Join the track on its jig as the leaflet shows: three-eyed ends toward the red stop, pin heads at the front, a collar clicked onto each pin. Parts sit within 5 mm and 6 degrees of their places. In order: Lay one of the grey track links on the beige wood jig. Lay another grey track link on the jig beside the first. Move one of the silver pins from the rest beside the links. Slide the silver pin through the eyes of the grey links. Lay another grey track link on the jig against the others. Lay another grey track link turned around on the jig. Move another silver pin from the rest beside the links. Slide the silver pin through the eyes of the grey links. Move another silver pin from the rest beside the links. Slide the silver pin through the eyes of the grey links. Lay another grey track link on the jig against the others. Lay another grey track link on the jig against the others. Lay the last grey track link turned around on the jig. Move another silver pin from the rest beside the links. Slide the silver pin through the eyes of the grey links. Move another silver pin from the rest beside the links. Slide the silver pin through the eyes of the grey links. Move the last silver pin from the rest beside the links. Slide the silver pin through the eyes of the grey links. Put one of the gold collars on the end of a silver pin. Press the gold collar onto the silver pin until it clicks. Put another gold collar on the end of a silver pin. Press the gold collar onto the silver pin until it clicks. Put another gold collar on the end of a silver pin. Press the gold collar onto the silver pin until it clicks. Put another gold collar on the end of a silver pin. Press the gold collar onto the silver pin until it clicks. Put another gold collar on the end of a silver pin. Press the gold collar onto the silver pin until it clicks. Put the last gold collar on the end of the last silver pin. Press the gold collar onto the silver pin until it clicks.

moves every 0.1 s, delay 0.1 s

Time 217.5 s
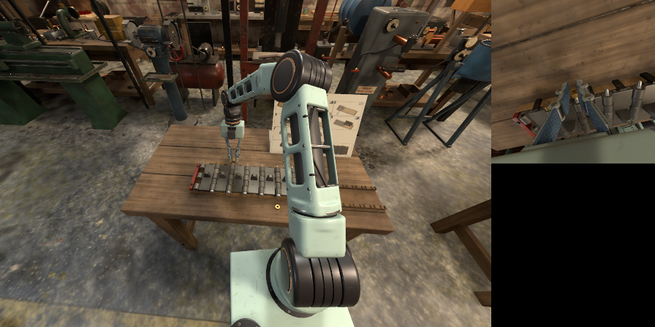C550 R485650384498597477600500492016e526538335

R499500496
R500500497
R500500497
R500501497
R500501497
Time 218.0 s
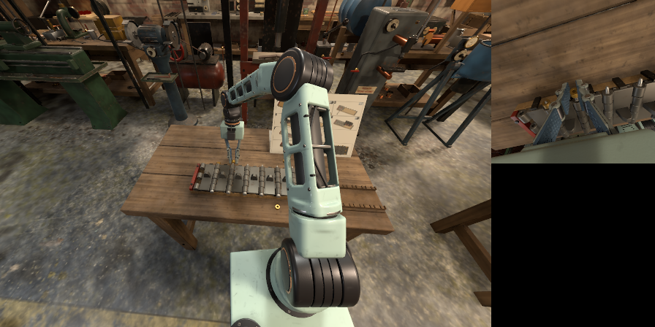C550 R484650382498597477600500492016e526537334

R500502497
R500502498499500500500
R500502498497500501500
R499503498492500501500
R500503497487500501500
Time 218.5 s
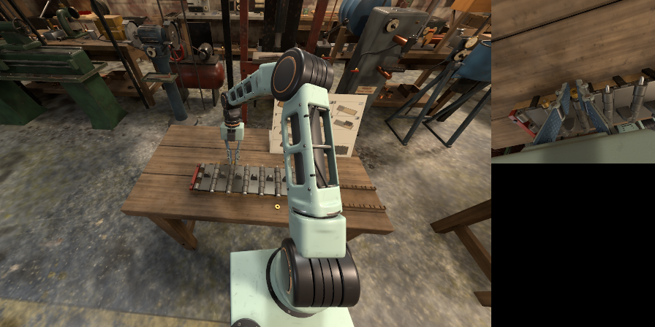C550 R484651381498596473600500492016e526540336

R500503497487500501500
R499502497489500501500
R499501496494500500500
R500501497500500500500
R500499498508500499500
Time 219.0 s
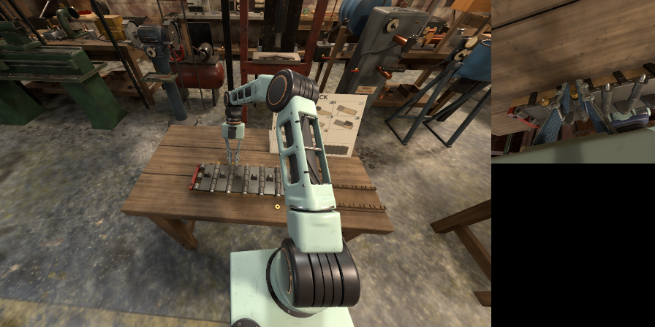C550 R484651379497590456600500492016e525548341

R500498499514500499500e505471483
R500499500514500499500
R500499501511500499500
R500499503510500499500
R500499502509500499500
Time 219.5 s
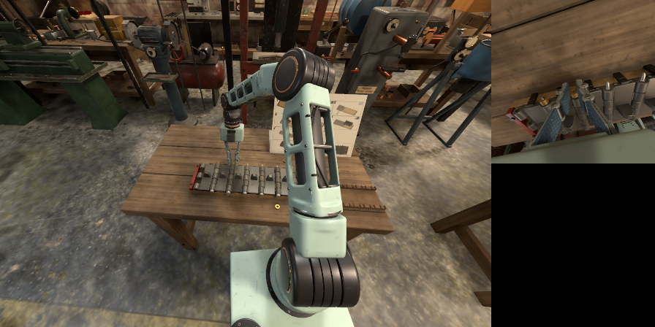C550 R484650379498597477600500492016e527535333

R500500502506500499500
R500500502502500500500
hold
hold
R500500501
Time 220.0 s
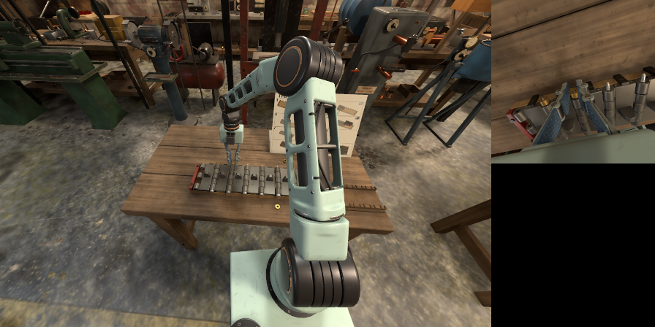C550 R484650379499599483600500492016e526532331

R500500501501500500510
R500500501500500500508
hold
hold
R500498499501500500500
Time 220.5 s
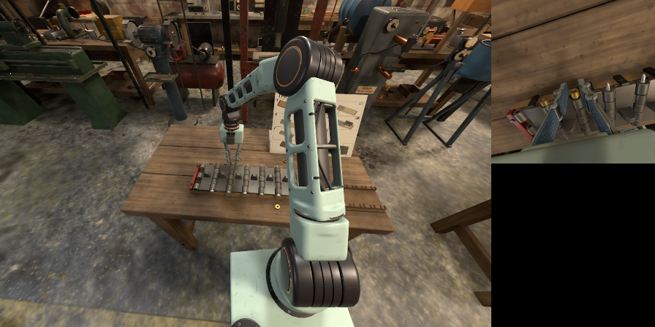C550 R484650379499599483600500492024e526532331

R500490498506500499500
R500481498510500499500
R500483497512500499500
R500491498513500499484
R500497497513500499500
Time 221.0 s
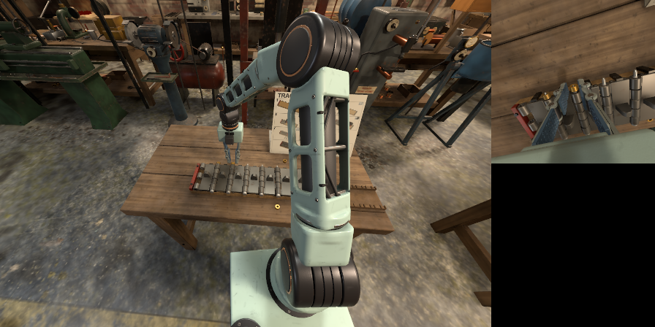C550 R484644378500600501600500492024e525521320

R500499498512500499500
R500503499507500499500
R500509500
R500513499500500500500
R500515499
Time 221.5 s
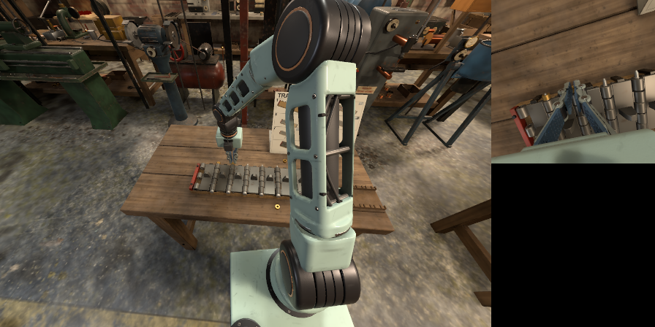C550 R484645378501599514600500492007e522518315

R500515499
hold
hold
R502516497500500508500
R503517495500500516500
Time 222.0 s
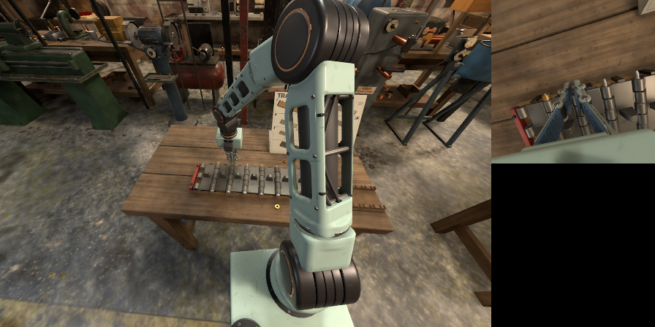C550 R484645378496599514600505493008e525518316

R503517495500500519500
R501517494500500518500
R500517494500500518500
R498517495499499516500
R494516495498499502500
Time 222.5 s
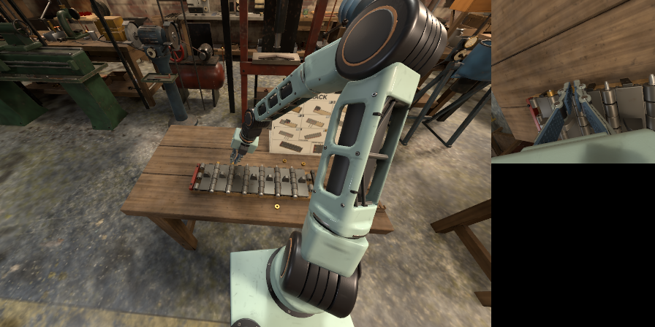C550 R486646378462591517592539493008e550521317

R490514495497499488500e460495505
R489514495497500480500e442492502
R491515494497500480500e443496503
R492515494497500480500e447502504
R493516494497500481500
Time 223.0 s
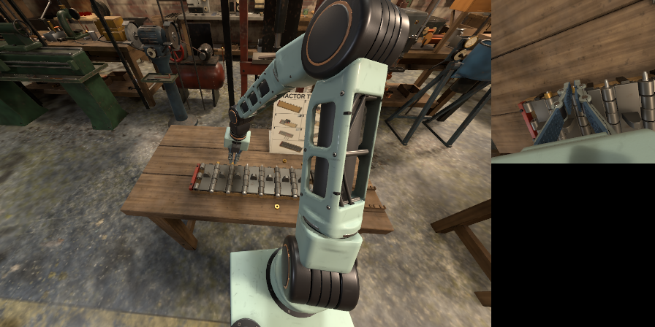C550 R484645378491599515599510492008e527517315

R494516494497500481500
R496516494497500481500
R497516494497500481500
R498517494497501481500
R500517495497501482500
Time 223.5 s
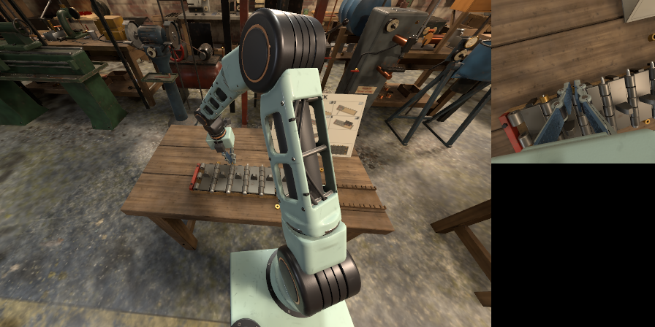C550 R482645377528595512596473492008e506523318

R501516494497500485500
R505515494498500498500
R509514494499500512500
R510514494500500518500
R509515494499501518500
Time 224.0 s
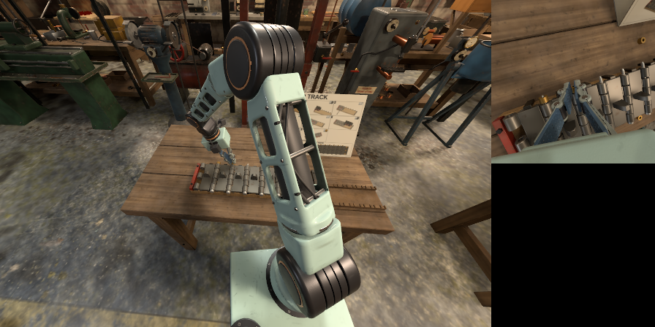C550 R482645377524596513597477492008e508522317

R508515494499500518500
R506516494499500518500
R505517494499500518500
R504517494499500518500
R503517494499500518500
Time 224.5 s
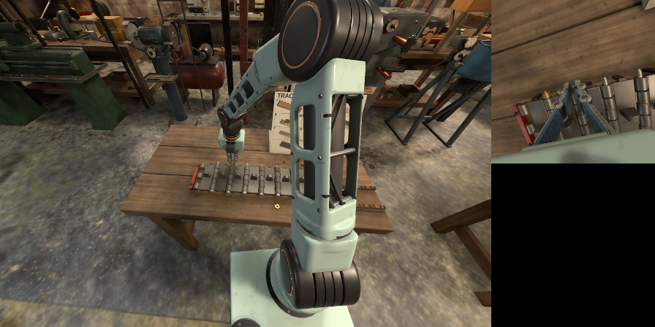C550 R484645377488598516599513493008e528516314

R501517494499499515500
R497516494498499501500
R493514495496500487500
R493508498496500481500
R496502501497500481500e463504504
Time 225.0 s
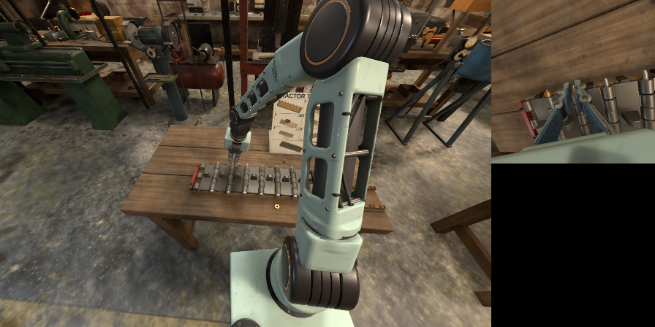C550 R484645377491599514599510492008e526516314

R498501501499500489500
R500500501500500496517
hold
R500501501
hold
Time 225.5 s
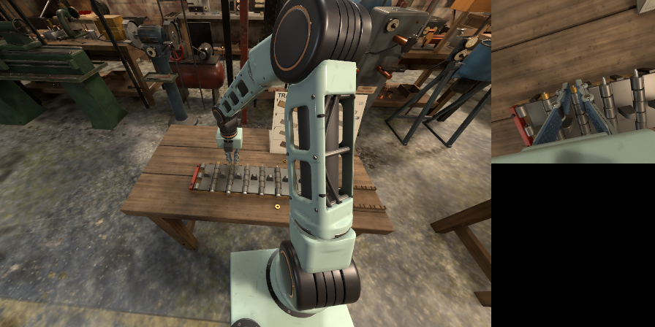C550 R484645377501599513600500492025e521517314

hold
R500504500
R500507500
R500507500
R500504500
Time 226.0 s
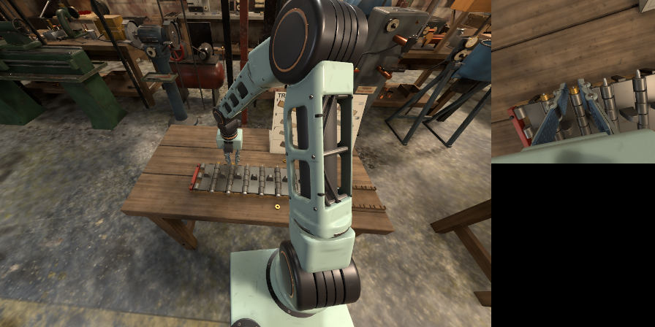C550 R484647377501599513600500492025e521518315

R500502500
hold
hold
R500500500500500500475
hold
hold
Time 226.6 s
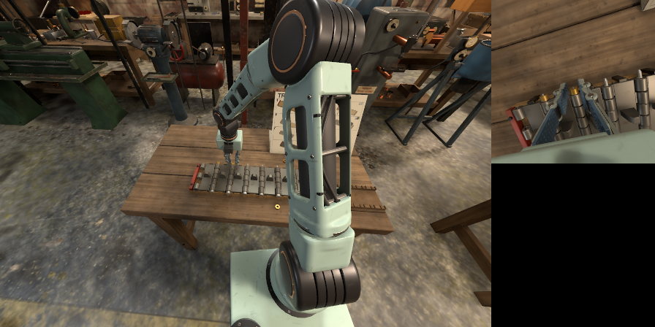C550 R484647377501599513600500492018e521518315

hold
hold
hold
hold
R500500502
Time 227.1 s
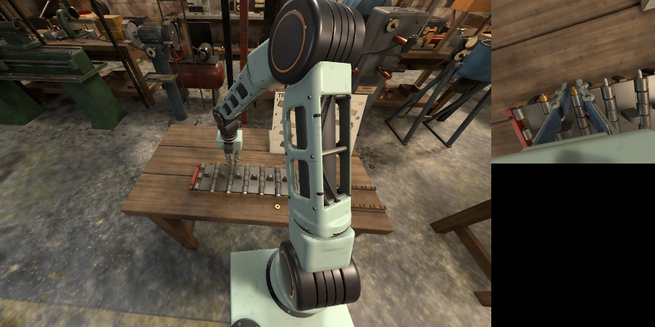C550 R484647377501599513600500492017e521518315

R500500503
R501500504
R501500505
hold
hold
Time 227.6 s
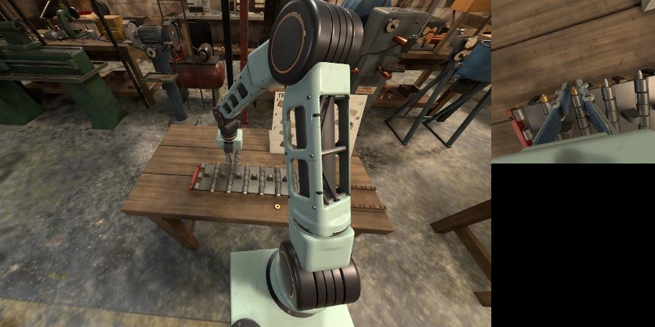C550 R484647377501599512600500493017e521519317

R500500503
R500500502501501500510
R500500501501501500508
hold
hold
R501498500500499500509
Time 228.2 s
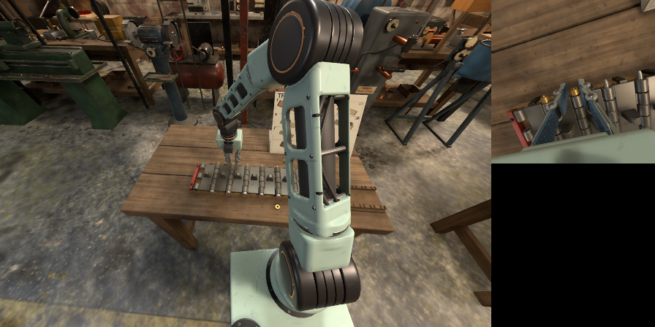C550 R484647377501599513600500492025e521519316

R503486502501498500500
R508475503502497500500
R520478502504492500500
R532487503506487501500
R538494503507484501500
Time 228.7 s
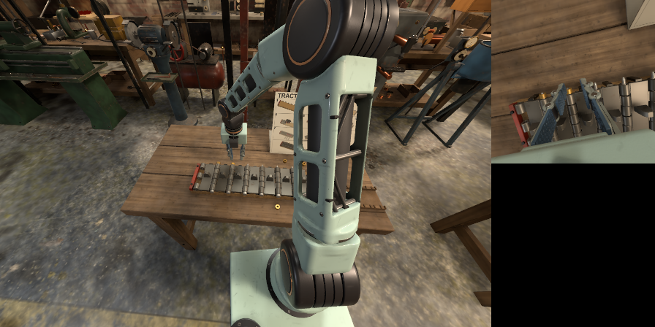C550 R493638379499598519600500504034e527513308

R538498502508484501500
R537499502508484501500
R537498502508484502500
R538499502508484503500
R539499501507484503500
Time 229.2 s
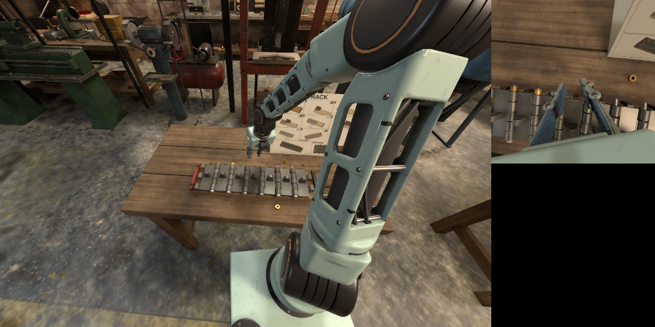C550 R514637380488594532594500535034e543509299

R538499501507483503500
R537499502507484504500
R539499502507484505500
R539498502507483505500
R538498502507484505500
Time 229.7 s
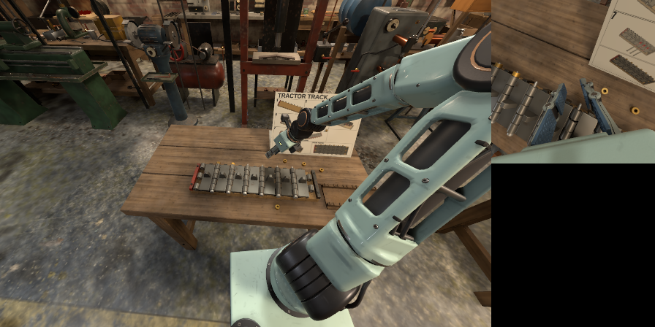C550 R534637380470588538578500563034e576518291

R538498502506484506500
R539498502506484507500
R539499502506484507500e548548480
R538499501505484506500e539548485
R536499501504484506500e532548490
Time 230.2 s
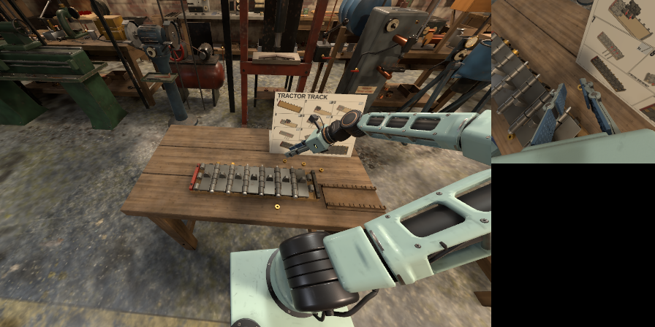C550 R556635381449579534555500583034e606543279

R536501501504484507500
R533503501504486507500
R525506501502489505500
R516508501501493503500
R507506501500497501500
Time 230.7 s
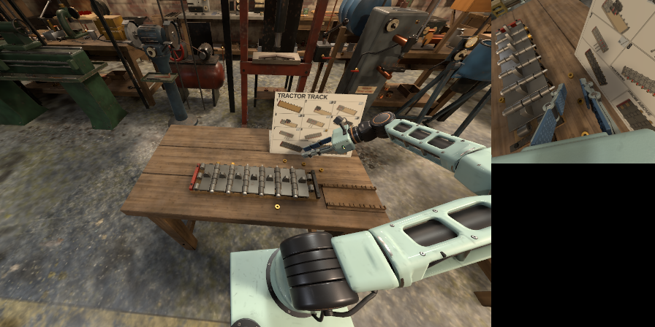C550 R572637381433571524534500594034e615564280

R502502500500499500500
hold
R500500500
R500501500500500500500
R501507500501500504500
R502513500503500508500
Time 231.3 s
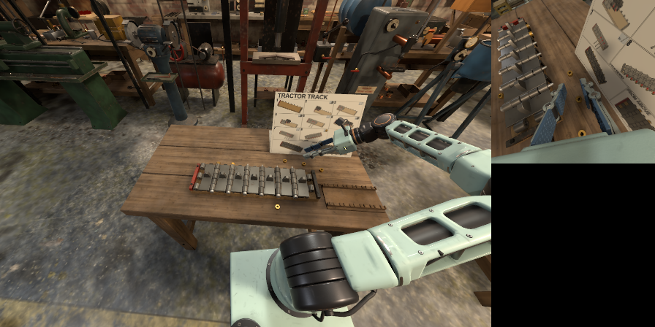C550 R572639381431569524533500594034e616567280

R504519499504500511500
R504522498505500513500
R503521499504501513500
R503519499504501511500
R502515500503500507500
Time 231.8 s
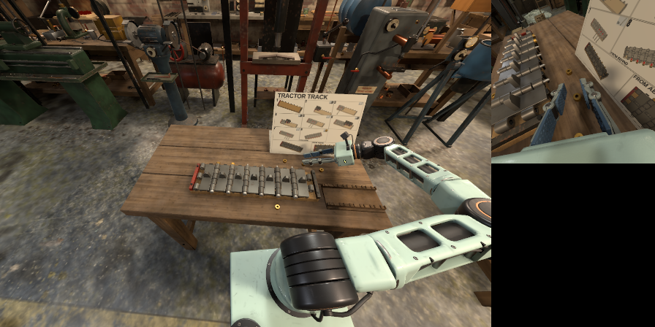C550 R574650381418550529534500594034e619588278

R501513499502500505500
R500512500
R501510500
R500506500
hold
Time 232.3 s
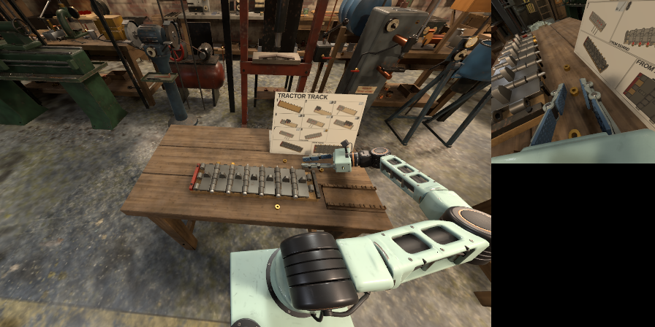C550 R575656381416545530534500594034e619595278

hold
R500500500500500500466
hold
hold
hold
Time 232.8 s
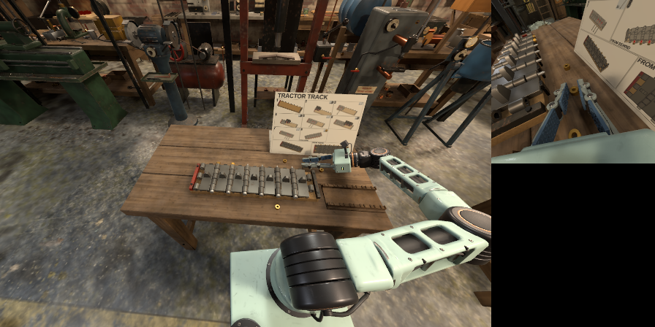C550 R575656381416545530534500594018e619595278

hold
hold
hold
hold
R497488500499502498500
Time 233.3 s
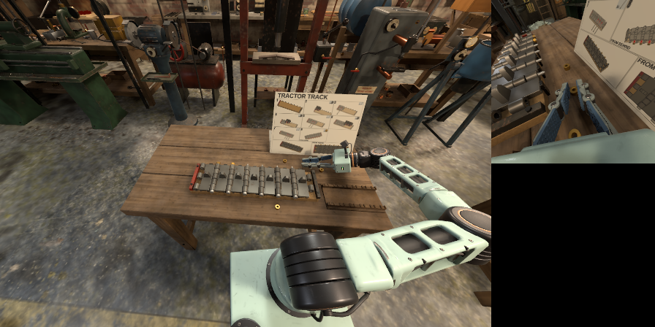C550 R575656381416545530534500594018e619595278

R492478501498504495500
R485481501496508491500
R479491501495511489500
R476496501494512489500
R476497501494512489500
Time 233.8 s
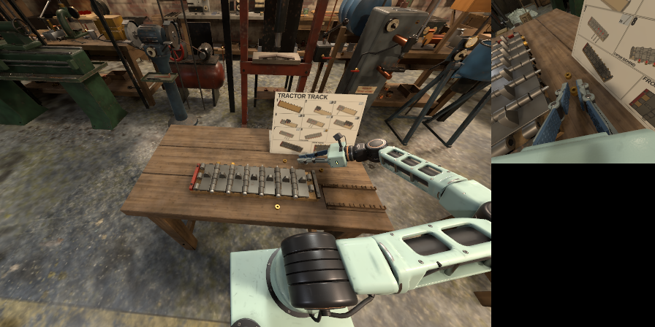C550 R566649381430561538548500588018e618573273

R477498501493512489500
R477498500492512489500
R477497501492512489500
R476497501491512489500
R476498500490512489500
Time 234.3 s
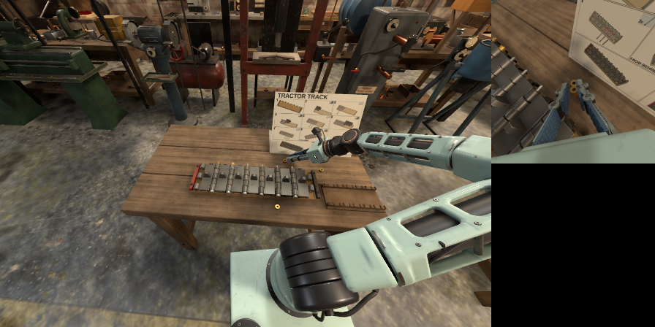C550 R552647382455579542568500574018e603541284

R477498500490512490500
R477497501489513491500
R477497501489512491500
R477496501489512491500
R477496500489513492500
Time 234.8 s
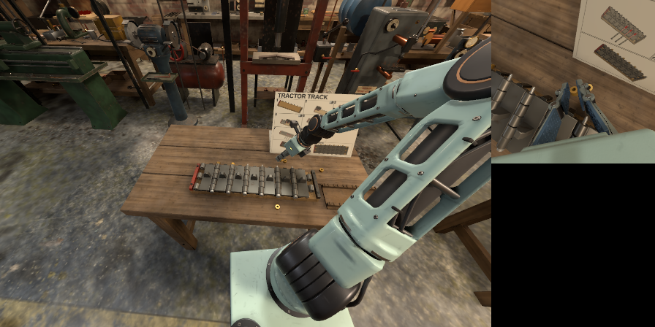C550 R540646382478592532583500556018e569518300

R476496501488513493500
R476497501487512493500
R476497500487512493500e465500518
R476497500488512494500
R476497500488512495500
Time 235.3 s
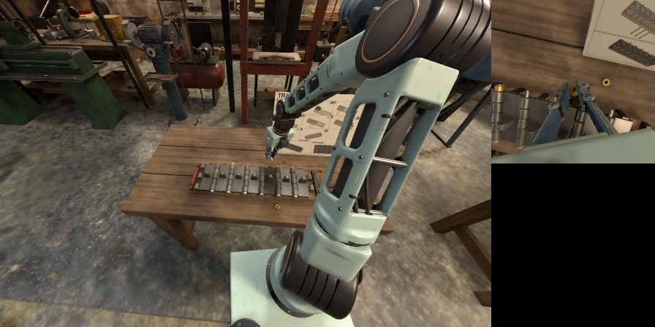C550 R526644383495599513594500534018e546516310

R475497500487512496500
R476497500487512497500
R476498500487512497500
R475498501487513498500
R476499501487513499500
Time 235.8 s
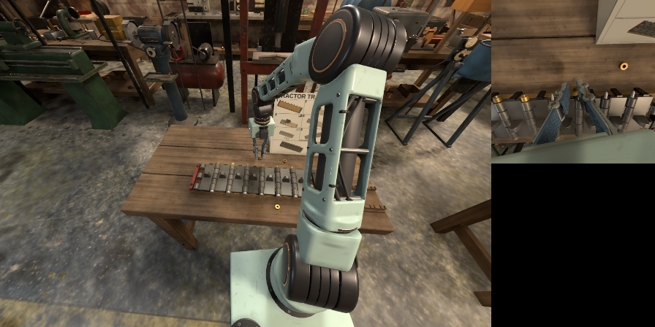C550 R513642383502599488599499511018e536524322

R476500500487512500500
R478501500488510500500
R483504500491508500500
R488507500493506500500
R494505500
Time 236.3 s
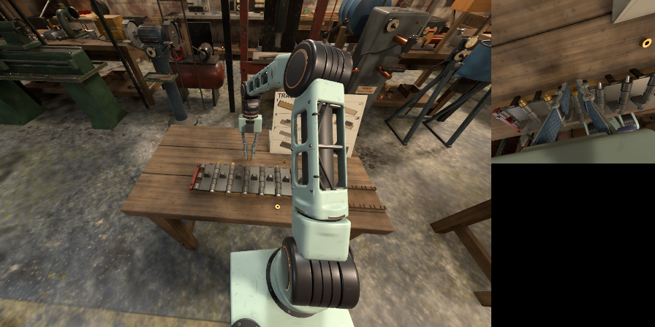C550 R502644383498595468600499493018e531535333

hold
hold
hold
hold
R500500495496501501500
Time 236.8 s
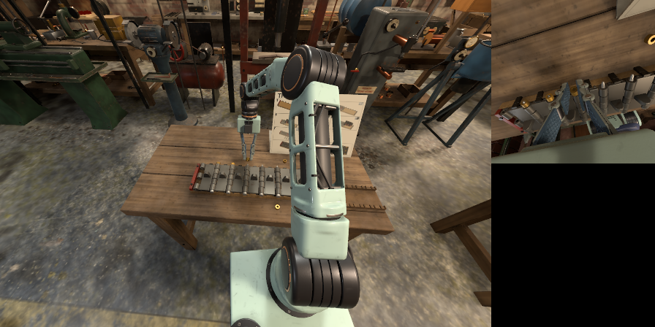C550 R502644383498595468600499493018e530536333

R500500491493501501500
R500501491492500501500
R499502492492500501500
R499506494
R500509498
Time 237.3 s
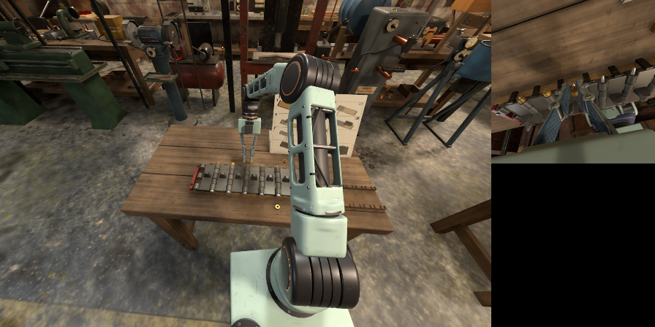C550 R502645378496590456600500492018e531540337

R500510499
R500510500
R500508500
hold
hold
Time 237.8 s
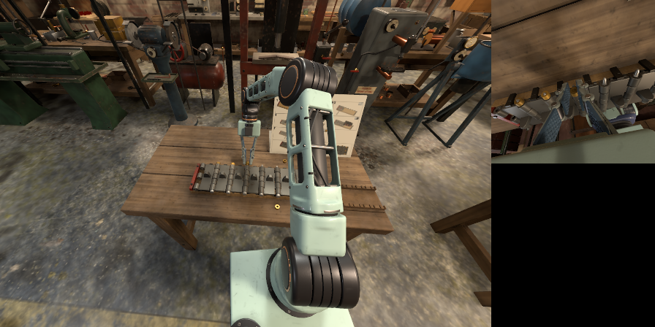C550 R502647379496590456600500492017e530542338

R500502503504500499500
R501498506508500499500
R501498512512500499500
R501501513513500499500
R500505508511500499500
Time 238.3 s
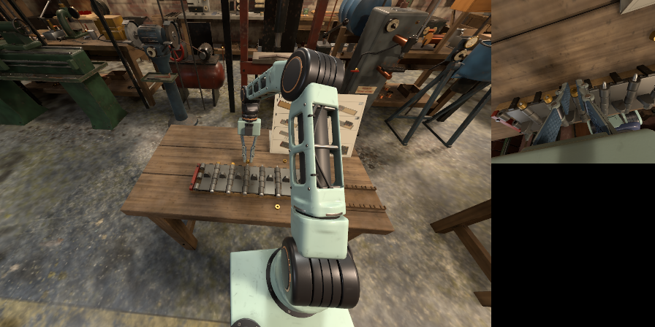C550 R502647383498595470600500492017e530535333

R500506500507500500500
R500504498504500500500
hold
hold
hold
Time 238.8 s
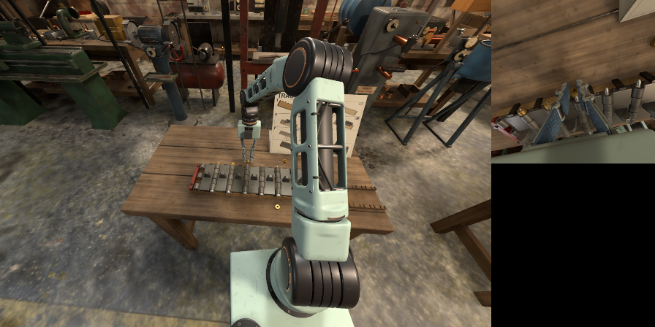C550 R502649383498597477600500492017e530532331

R500500499
R499500497
R499499496
R499499496
R500500497
R500501497
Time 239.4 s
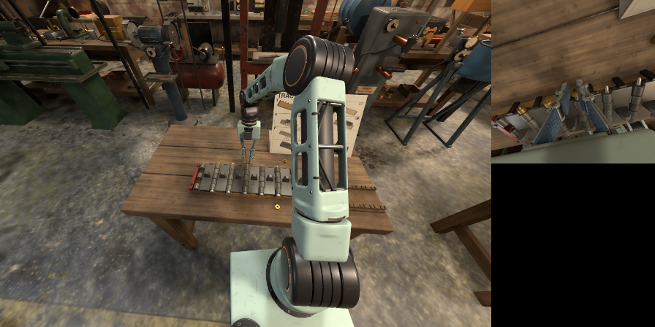C550 R502649381498597477600500492017e530531330

R500501497
R500502497
R500502498499500500500
R500503499497500500500
R500503498491500501500
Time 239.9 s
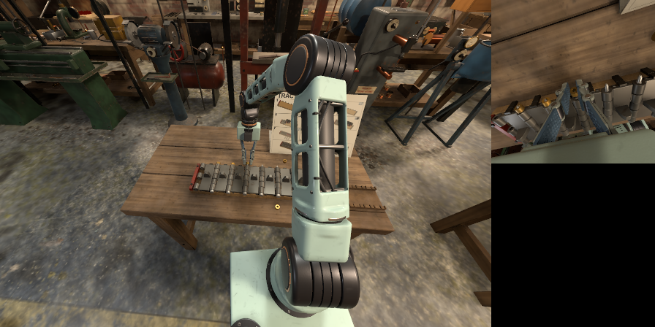C550 R502649380498597476600500492017e530532330

R500504497487500501500
R500504498487500501500
R499503497490500501500
R499502496495500500500
R499501496
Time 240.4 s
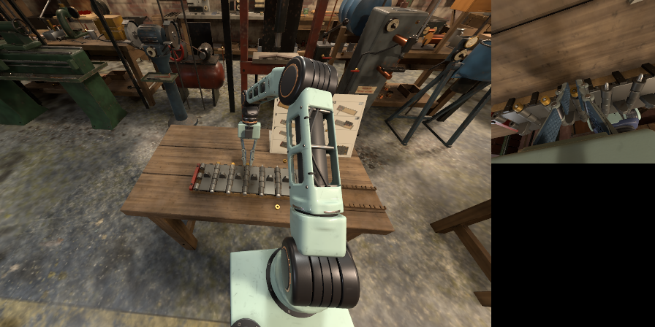C550 R502650378496590457600500492017e530542338

R500500497507500500500e504484489
R500498499514500499500
R500499500515500499500
R500500501511500499500
R500500502510500499500
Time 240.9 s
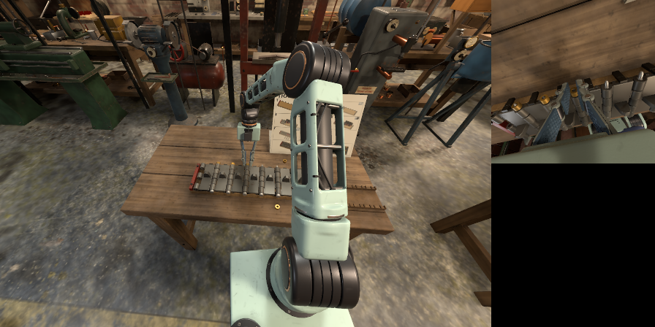C550 R502649378498596473600500492017e531531330

R500500502509500499500
R500500501506500500500
R500500502502500500500
hold
hold
